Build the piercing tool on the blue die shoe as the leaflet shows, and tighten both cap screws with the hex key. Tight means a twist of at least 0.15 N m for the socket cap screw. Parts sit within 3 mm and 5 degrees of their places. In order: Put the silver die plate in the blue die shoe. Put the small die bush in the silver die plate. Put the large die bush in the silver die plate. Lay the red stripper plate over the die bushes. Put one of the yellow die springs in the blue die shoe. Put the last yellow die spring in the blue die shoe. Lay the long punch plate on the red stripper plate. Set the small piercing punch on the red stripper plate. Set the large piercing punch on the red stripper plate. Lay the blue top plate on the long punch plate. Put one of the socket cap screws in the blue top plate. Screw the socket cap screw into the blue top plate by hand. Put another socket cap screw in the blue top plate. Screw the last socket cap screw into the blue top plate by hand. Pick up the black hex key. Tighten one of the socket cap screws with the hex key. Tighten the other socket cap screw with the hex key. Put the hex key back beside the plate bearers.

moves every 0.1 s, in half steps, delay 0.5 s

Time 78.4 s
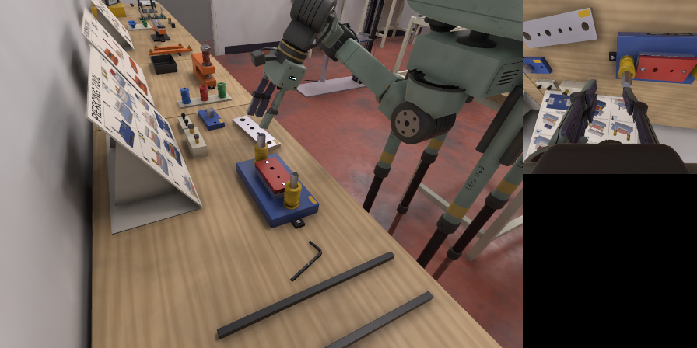C539 R501577404463593497550517415043e560554481

R495548562530428484500e535512519
R496546564525428477500e523520515
R497548561518426470500e517512510
R497550561513426466500e511494502
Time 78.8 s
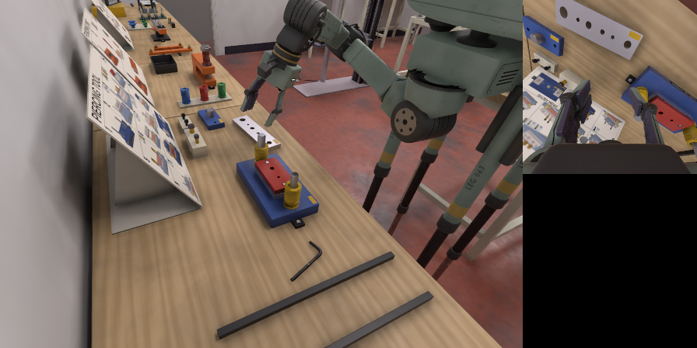C539 R500584417464593502583533455071e568557487

R498544556509432467500e509480499
R498538546505444472500e495492496
R498530536501456477500e489498495
R498520521500472486500e492496496
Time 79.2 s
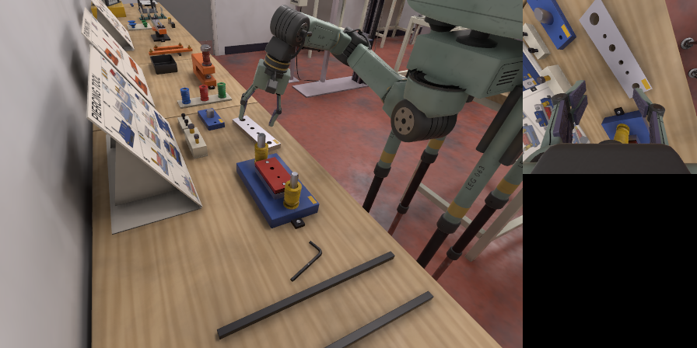C539 R499594430477597503597523508076e573561490

R500510510500488493500e498490497
hold
hold
hold
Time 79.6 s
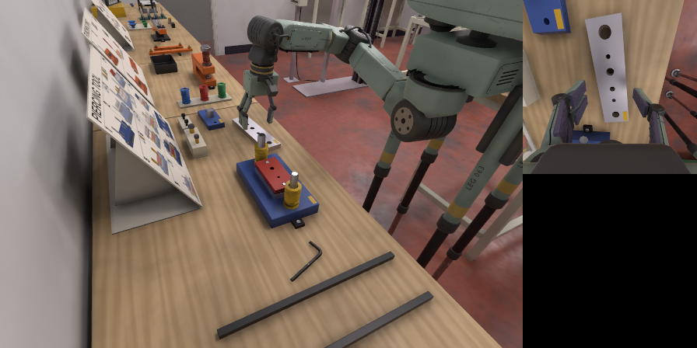C539 R498602439497600500588502548076e573559489

R498504501
R496510501500498500500
R493522500
R494528499
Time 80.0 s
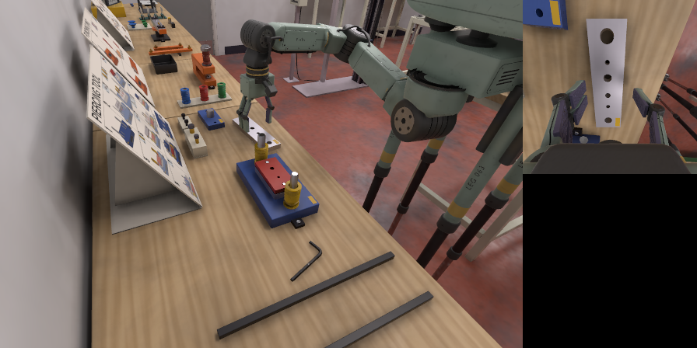C539 R498604441501600500585499553076e573558489

R497526500501500502500
R500520500
R500512500
hold
hold
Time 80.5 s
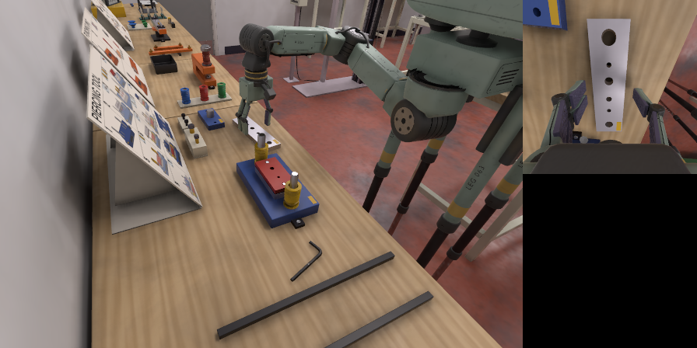C539 R497607441501600500584499554076e572560489

R500500500498500501460
R500500500500500500460
R500500500500500500460
R500500500500500500460
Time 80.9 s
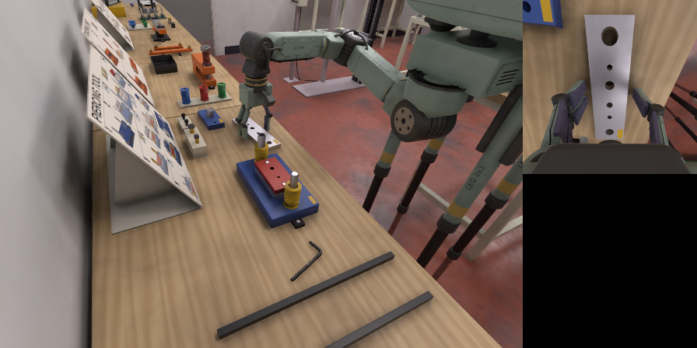C539 R497610441500600501584500554076e572561489

R500500500500500500460
R500498500500500500460
R500498500500500500490
R500498500500500500490
R500498500500500500490
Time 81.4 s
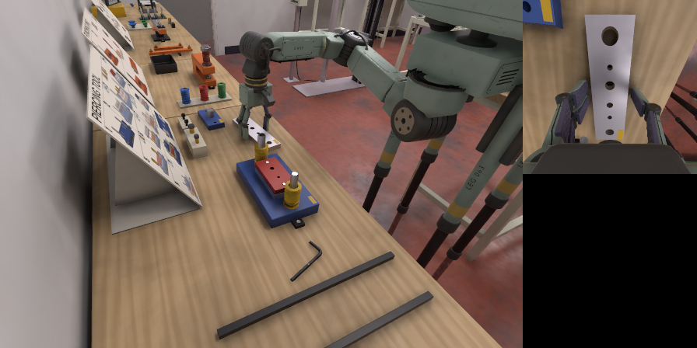C539 R497610441500600500584500554062e572561490

hold
hold
hold
hold
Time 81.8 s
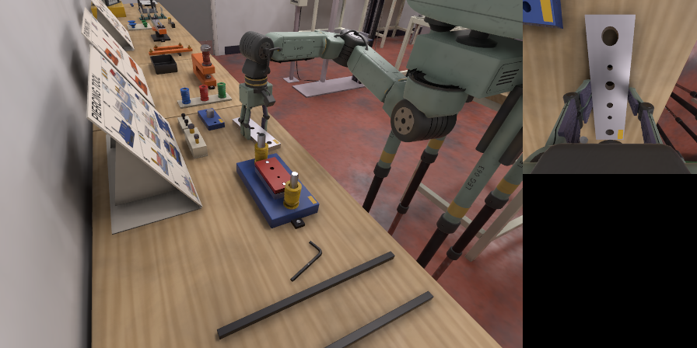C539 R497610441500600500584500554056e572561490

hold
R500494500
R502484499
R503466493
R503446483
R505426469500502500500
R509408457500504500500
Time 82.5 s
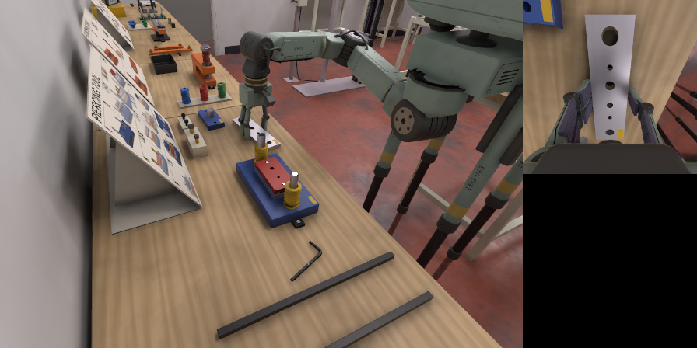C539 R497610441500600500584500554056e572561490

R511402446
R514406436500502500500
R516418432500504500500
R515428428
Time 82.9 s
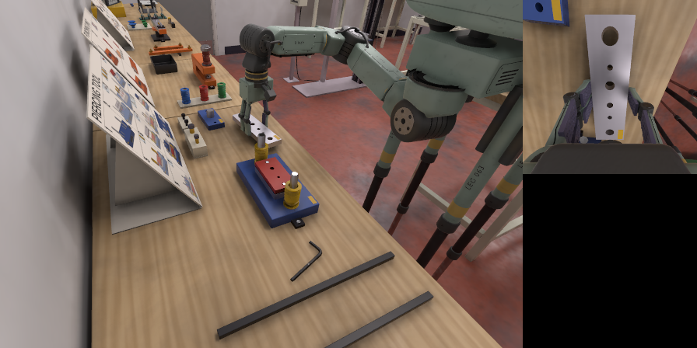C539 R498602437500600500585500553056e571557488

R517444420500504500500e463476468
R518460411498506501500e451492466
R521474402498506501500e449492463
R523480398500506500500e447486456
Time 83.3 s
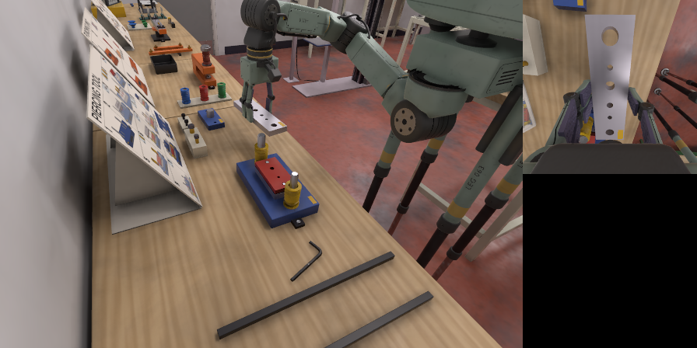C539 R500584425500600500586499551056e566546482

R522482396500506500500e443490450
R522484396500506500500
R521490402
R518494414498504501500
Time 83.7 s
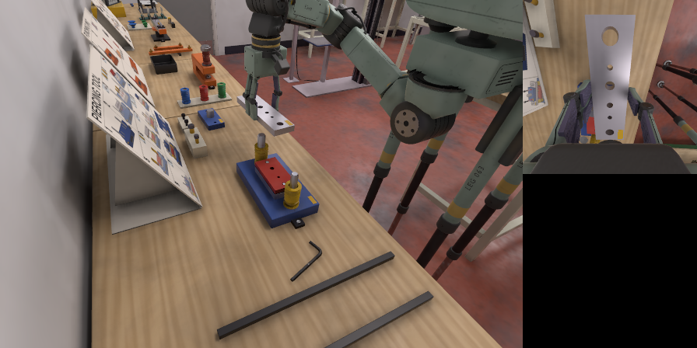C539 R504577407500600500588500547056e557542475

R514502436
R510508456
R505510479500502500500
R503506493
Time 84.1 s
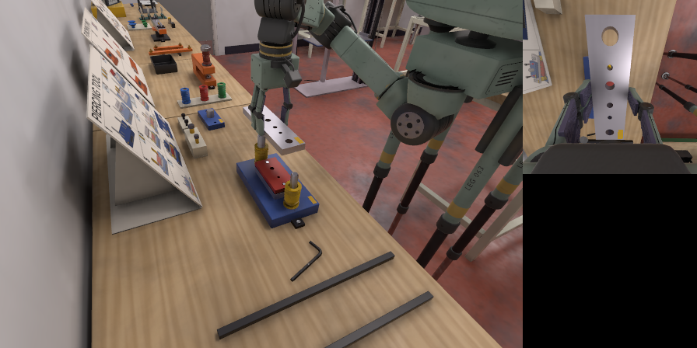C539 R508575386500600501590499543056e546539463

hold
hold
hold
R500492500
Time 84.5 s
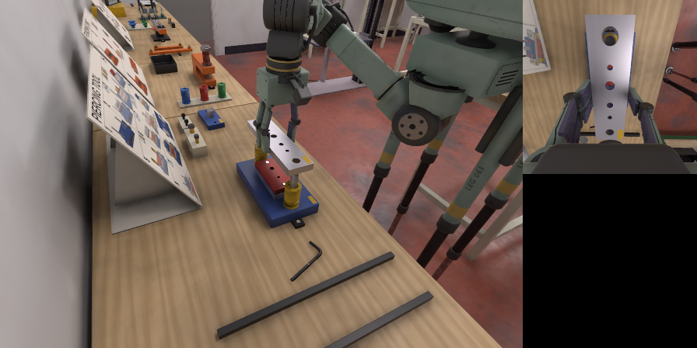C539 R510578375500600501591500542056e542537457

hold
R500494500
R501496502
R501498502
R501500502
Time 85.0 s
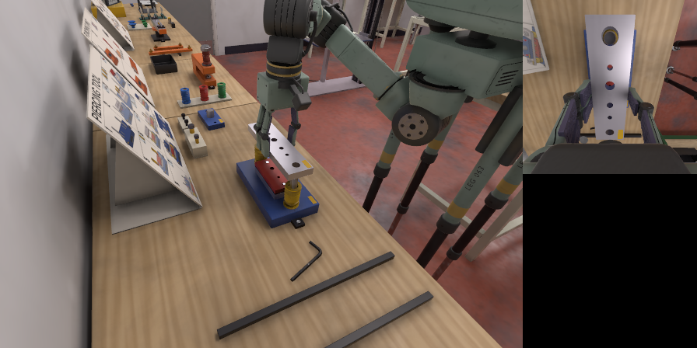C539 R510579375500600501591500541056e542537457

R501502502
R503504500
R503502500
R501502502
R500502500
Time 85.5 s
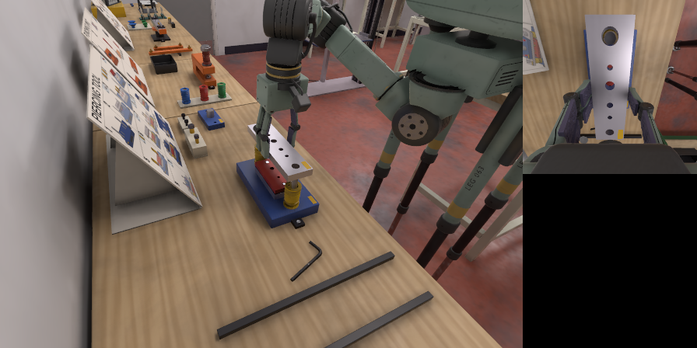C539 R510580375500600501591500541056e542538458

R500502500
R500502500
R501502502
R501502502
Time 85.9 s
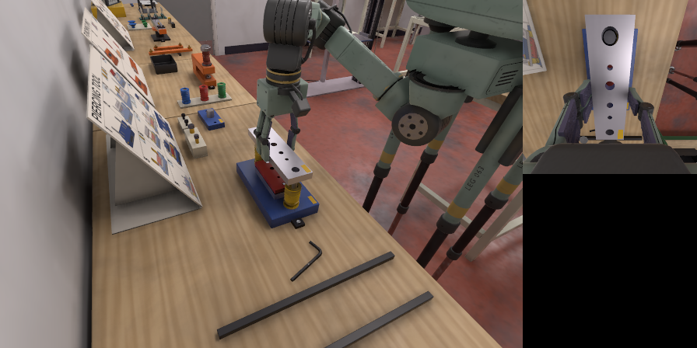C539 R510583375500600501591500541056e542539458

R501504502
R500502500
R500502500
R501502502
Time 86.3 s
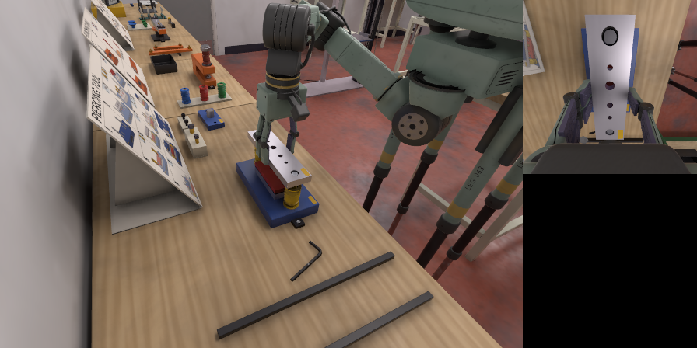C539 R510585376500600501591500541056e541540459

R501502502
R501500502
R500498500
hold
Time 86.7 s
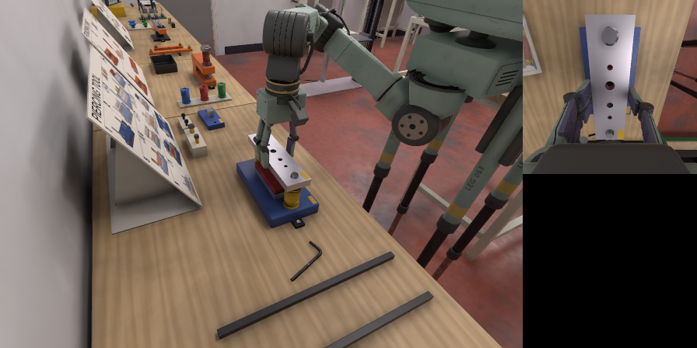C539 R510587376500600501591500541056e541541459

hold
R500492500
hold
hold
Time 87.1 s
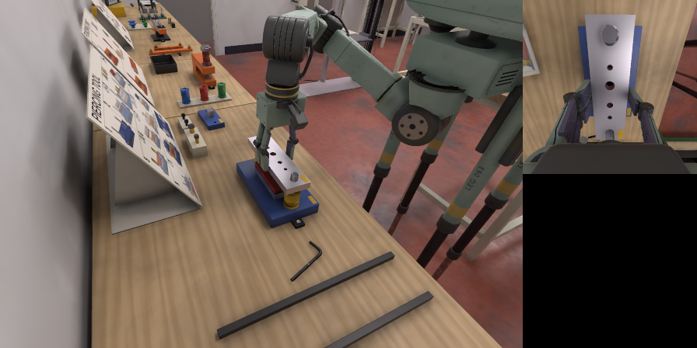C539 R510589376500600501591500541056e541541459

hold
R500500500500500500512
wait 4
R501500502
R501498502
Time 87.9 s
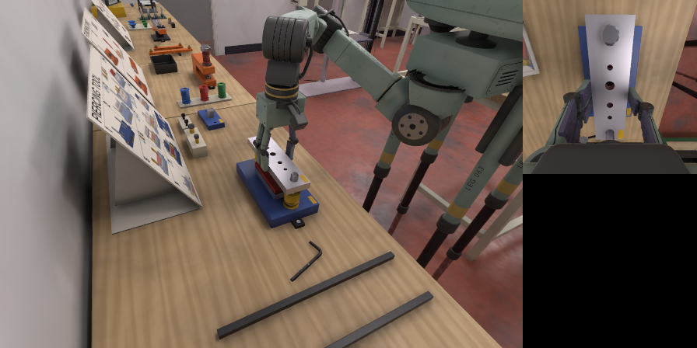C539 R510589376500600501591500541058e541542459

R502494499
R500484500
R498468501
R493456505499500506500
R481454511496500512500
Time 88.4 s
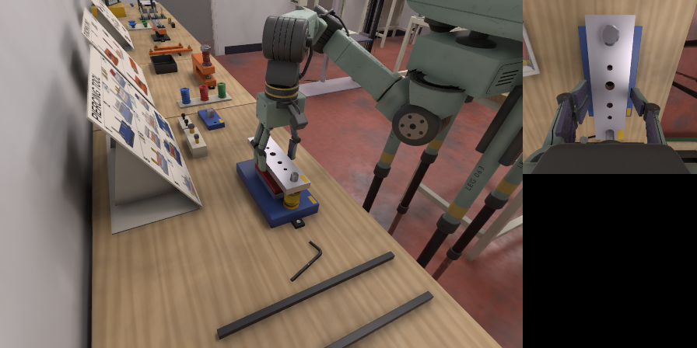C539 R510589376500600501591500541068e541542459

R466458521494500519500
R449468536492500527500
R438480544493500535462
R431488548495500538500e524530544
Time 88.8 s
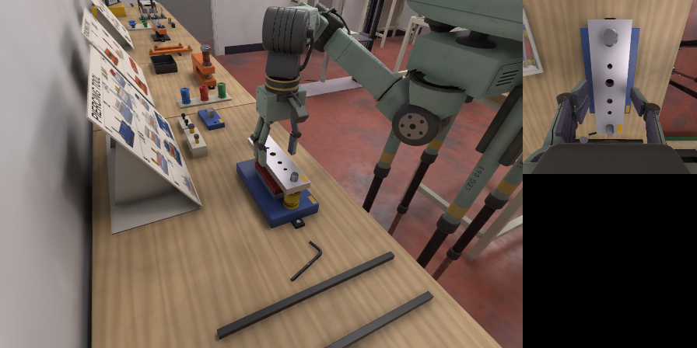C539 R510583376499600500591501541068e542539459

R427494549497500537500e510548539
R429504548501500529500e506548533
R428516551502500520500
R428526551504500509500
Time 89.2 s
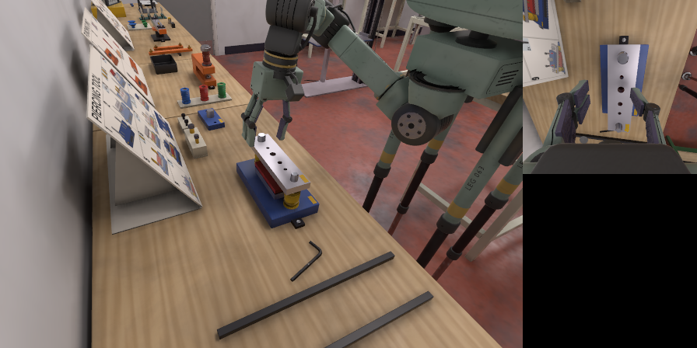C539 R500576382480598496589520541067e547540465

R431532551506502498500
R433534550507502485500
R433536550505500477500
R431540551505500465500e462498463
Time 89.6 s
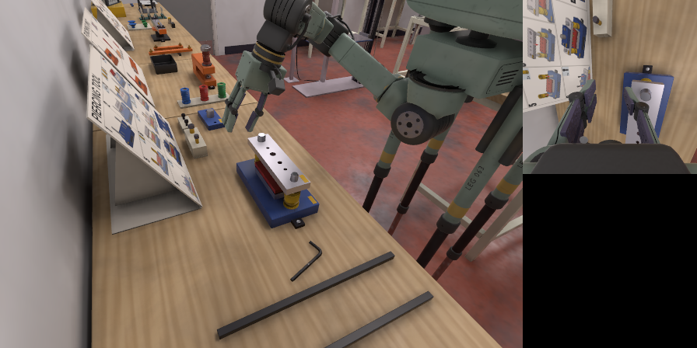C539 R485577393461592495583538541037e549549472

R436538548504500460500
R444530542503502463500
R457524533502500472500
R472516522501500480500
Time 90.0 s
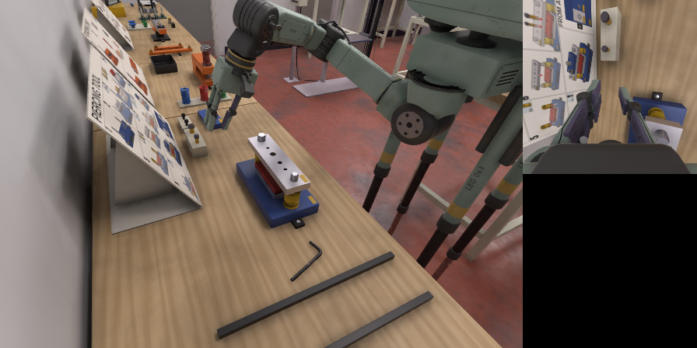C539 R471584404469595498586529542030e546552471

R485510513501500487500
hold
hold
hold
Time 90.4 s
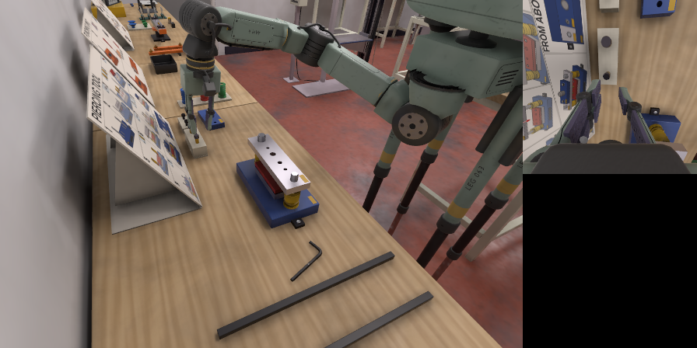C539 R459590412494600500591505542030e536553460

hold
R497506500
R497512500
R497522500
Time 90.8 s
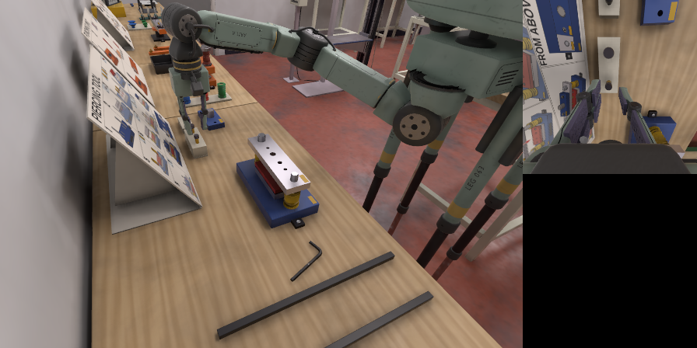C539 R457592414500600500591500542030e533554457

R497526500500502500500
R497524500
R498518501
hold
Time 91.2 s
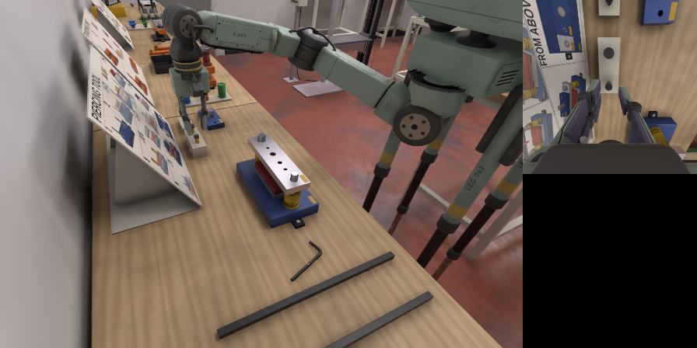C539 R457593414500600500591500542030e533554458

hold
hold
R500500500501500502470
hold
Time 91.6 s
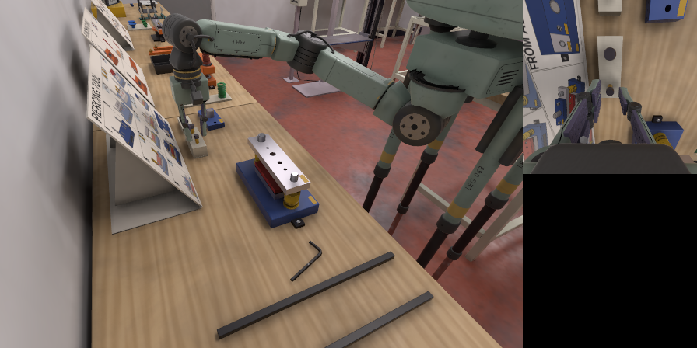C539 R457598414500600500591500541030e533557458

R500500500500500500500
hold
hold
hold
hold
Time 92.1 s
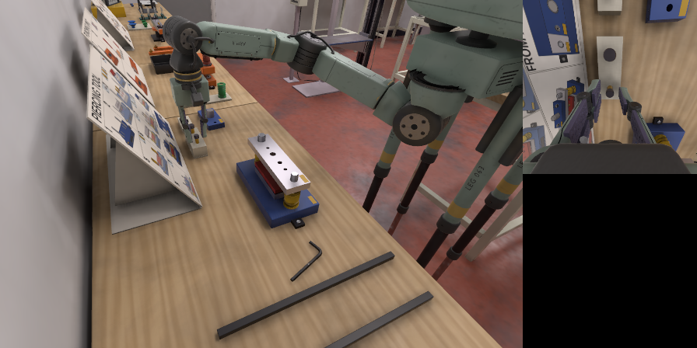C539 R457598414499600501591500541027e533557459

hold
hold
hold
hold
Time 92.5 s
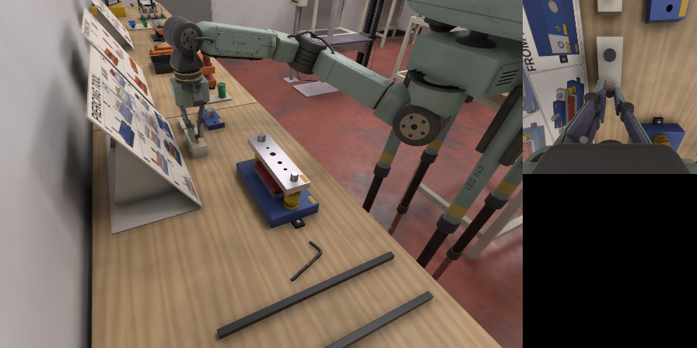C539 R457598414500600500591500541012e533557459

hold
hold
hold
R500494500
